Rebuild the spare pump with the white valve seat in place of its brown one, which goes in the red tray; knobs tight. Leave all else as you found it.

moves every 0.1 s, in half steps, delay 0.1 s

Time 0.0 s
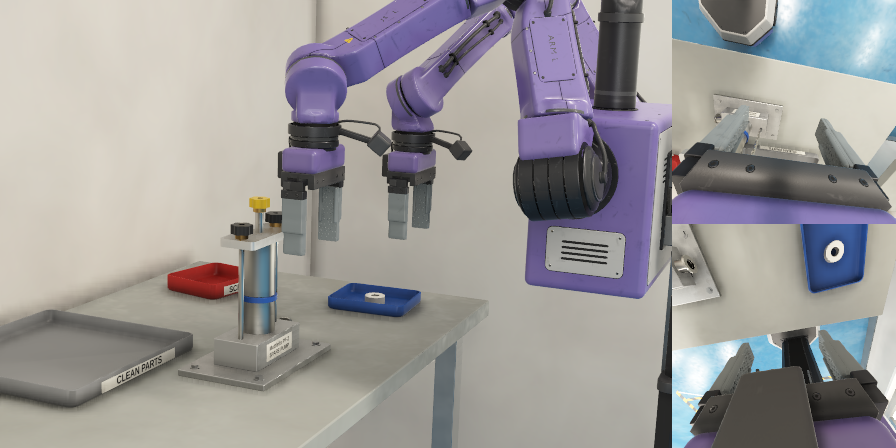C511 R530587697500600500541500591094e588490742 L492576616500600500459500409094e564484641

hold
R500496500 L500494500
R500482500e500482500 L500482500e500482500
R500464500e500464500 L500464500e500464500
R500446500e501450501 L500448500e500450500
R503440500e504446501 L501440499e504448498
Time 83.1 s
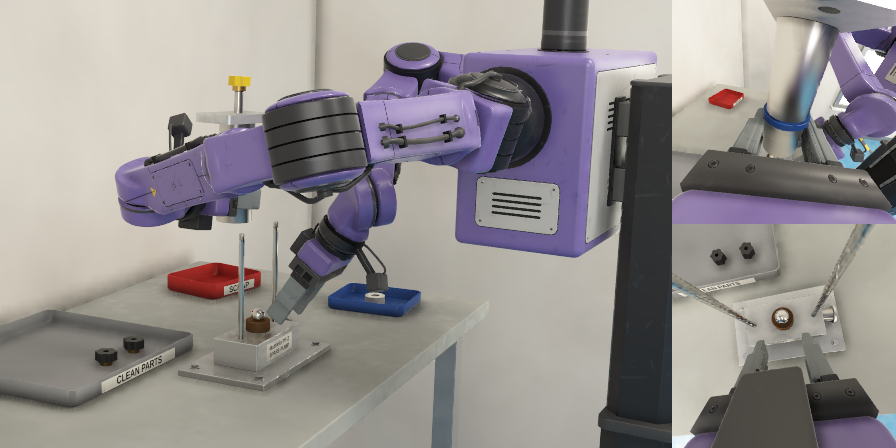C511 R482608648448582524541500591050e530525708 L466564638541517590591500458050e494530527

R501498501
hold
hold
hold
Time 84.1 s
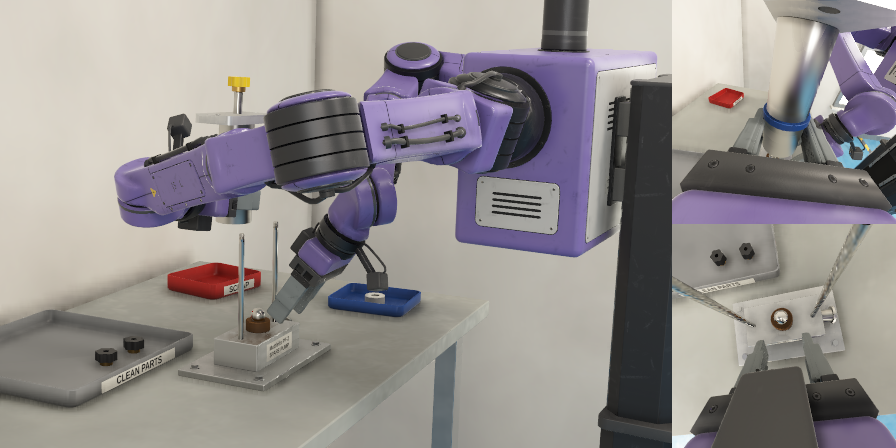C511 R482608648448582523541500591050e530524708 L466564638541517590591500459050e495530527

R503498500
R499500501
R484508509
R466518517
R455524524e500524506
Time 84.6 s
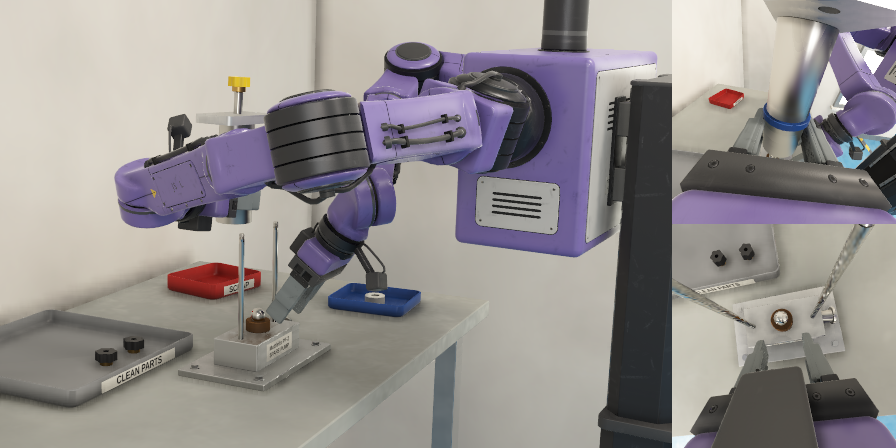C511 R482608649448582523541500591050e530525708 L466564638541517590591500459050e495530527

R455524524e500524506
R461520519e500524506
R471514514
R484508509
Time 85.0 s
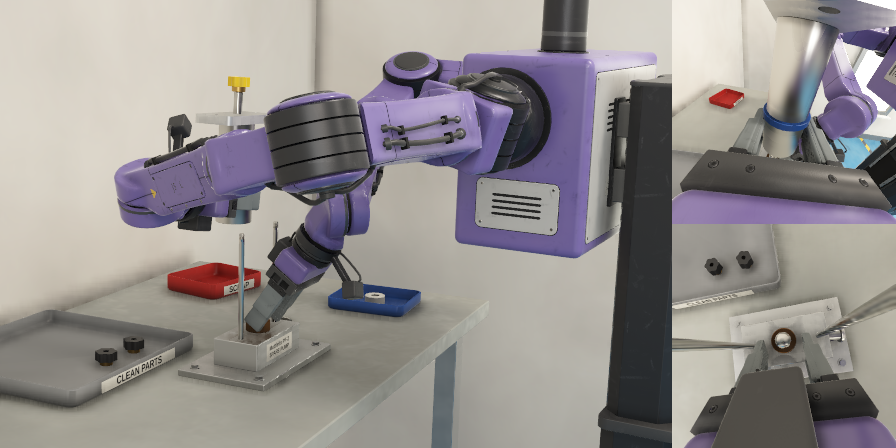C511 R473613653448582524541500591050e530529709 L466564638541517590591500459050e495530527

hold
hold
hold
R503498500501500501460
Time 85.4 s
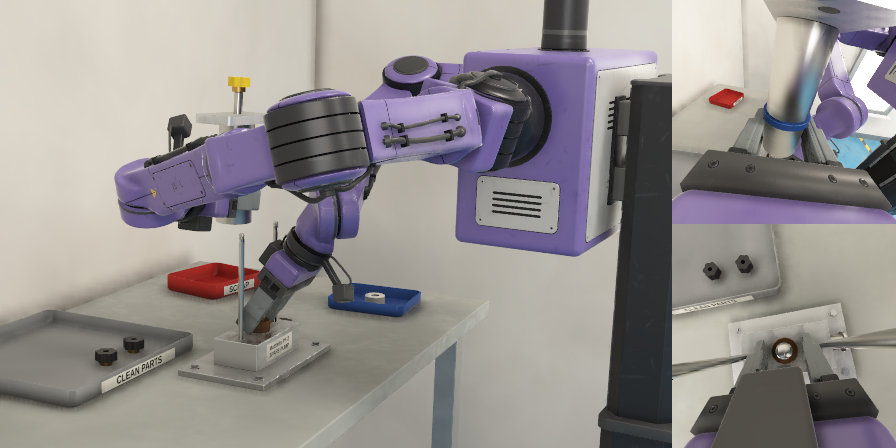C511 R471614654448582523541500591050e531530709 L466564638541517590591500459050e495530527

R503498500501500501460
R503498500500500500460
R503498500500500500490
R503498500500500500490
R503498500500500500490
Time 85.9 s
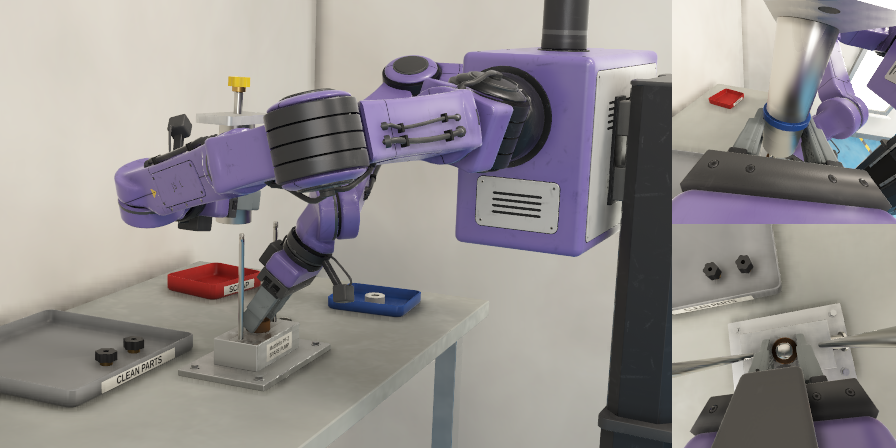C511 R471614654448582524541500591034e530530709 L466564638541517590591500459050e495530527

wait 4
R503484500
R508472497
R529468489
R551474482e501478501
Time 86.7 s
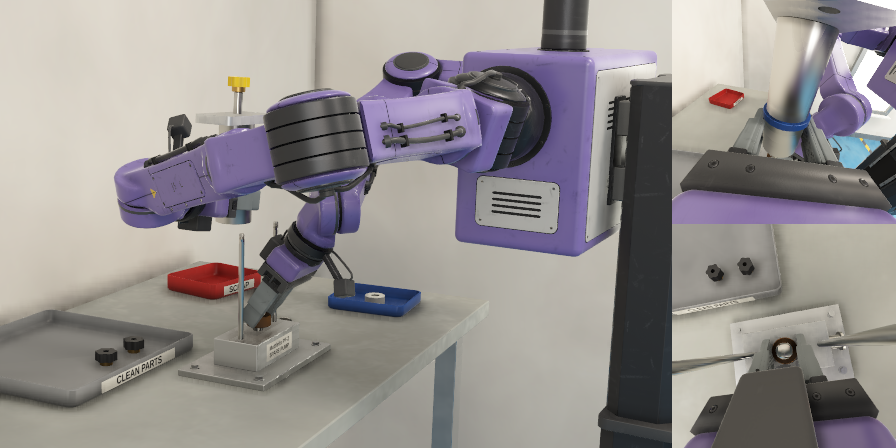C511 R471611653448582524541500591034e531528709 L466564638541517590591500459050e495530527

R572480492500508500500e503476505
R582484517500518500500e506472514
R580488567500534500500e515466537
R574492612500546500500e524462557
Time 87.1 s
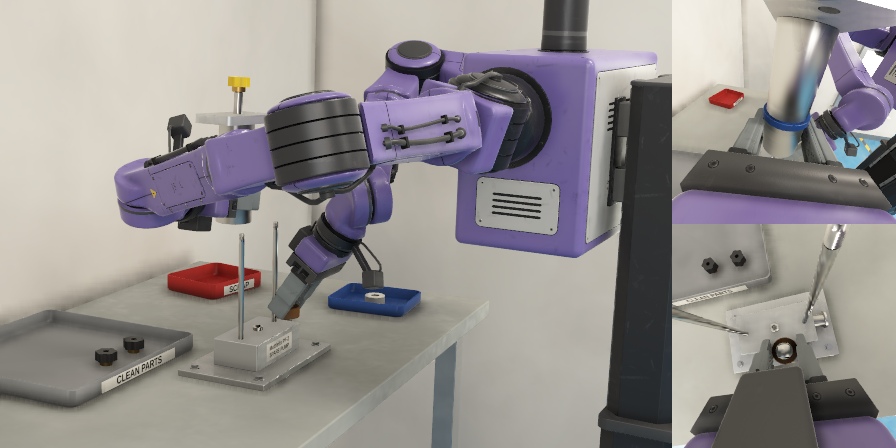C511 R483608654449582526547500588034e531524710 L466564638541517590591500459050e495530527

R557496643500548500500e534466570
R537500654501542499500e544472585
R503500653503526500500e553486593
R470500647503510500500e559498593
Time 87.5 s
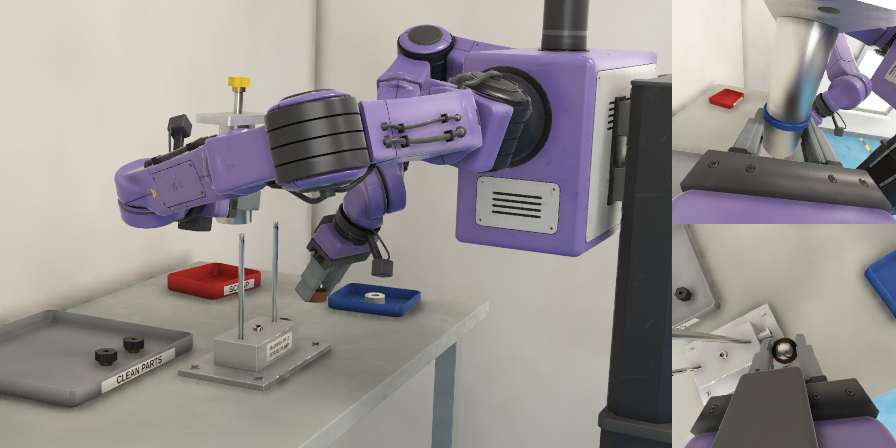C511 R492607678458582538568500573034e537518722 L466564638541517590591500459050e495530527

R442502639500496500500e561508587
R428504634500488500500e559518578
R422504632500484500500
R421504630501482501500
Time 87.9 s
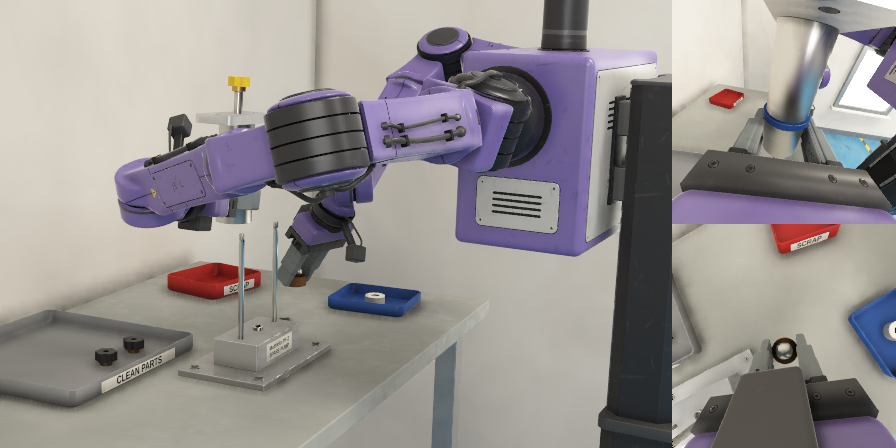C511 R481608702458582538567500575034e547519738 L466564638541517590591500459050e495530527

R419502629501480501500e542516540
R418502628500480503500e531524531
R416500629500480503500e519524520
R416500629500480503500e509524511
